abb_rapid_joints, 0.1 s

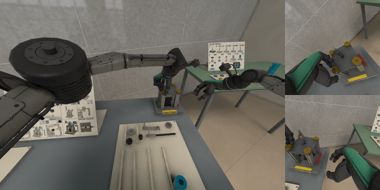R joints 85 58 -64 83 89 -54 30, 668 -248 894, -1 50 -87, 100 0 -2, 36, tips 14 21 125, 24 72 125, 6 72 125, -10 40 66, -22 39 60. L joints 123 -2 -110 59 81 -76 83, 665 -54 919, -1 -1 -100, -94 -34 1, 33, tips 15 -23 124, 24 -71 125, 7 -71 125, -10 -40 66, -21 -39 59. Torso joints 154. Base. Head 6 21. Camera 202 10 1210, 82 10 -57, 10 -99 -3
T_ROB_R: MoveAbsJ [85.4,57.6,-64.2,82.7,89.1,-54.1,29.8], vmax, fine, tool0;
T_ROB_R: g_MoveTo 35.6;
T_ROB_R: Set_thumb [14.5,21.3,124.6];
T_ROB_R: Set_index [23.9,71.8,125.1];
T_ROB_R: Set_middle [6.5,72.0,125.3];
T_ROB_R: Set_ring [-10.0,40.2,65.9];
T_ROB_R: Set_little [-21.6,38.8,59.8];
T_ROB_L: MoveAbsJ [122.8,-2.2,-110.5,58.8,80.8,-75.5,82.8], vmax, fine, tool0;
T_ROB_L: g_MoveTo 32.9;
T_ROB_L: Set_thumb [15.1,-22.9,124.5];
T_ROB_L: Set_index [23.6,-70.9,125.4];
T_ROB_L: Set_middle [6.5,-70.7,125.3];
T_ROB_L: Set_ring [-9.8,-40.1,65.8];
T_ROB_L: Set_little [-21.0,-39.3,59.2];
Set_torso [153.8];
Set_base [0.0,0.0,0.0];
Set_head [6.1,20.7];

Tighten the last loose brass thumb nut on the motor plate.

T_ROB_R: MoveAbsJ [85.6,57.8,-64.1,83.1,89.1,-54.2,30.0], vmax, fine, tool0;
T_ROB_R: g_MoveTo 35.7;
T_ROB_R: Set_thumb [13.8,21.2,124.6];
T_ROB_R: Set_index [23.7,71.6,125.9];
T_ROB_R: Set_middle [6.5,72.6,125.3];
T_ROB_R: Set_ring [-10.0,39.8,65.6];
T_ROB_R: Set_little [-21.4,38.8,59.9];
T_ROB_L: MoveAbsJ [121.4,-3.2,-108.1,56.9,78.4,-79.1,85.1], vmax, fine, tool0;
T_ROB_L: g_MoveTo 23.2;
T_ROB_L: Set_thumb [15.1,-28.1,124.5];
T_ROB_L: Set_index [23.6,-65.7,125.4];
T_ROB_L: Set_middle [6.5,-65.5,125.3];
T_ROB_L: Set_ring [-9.9,-40.7,65.9];
T_ROB_L: Set_little [-20.7,-39.3,59.2];
Set_torso [152.4];
Set_base [0.2,-0.1,0.0];
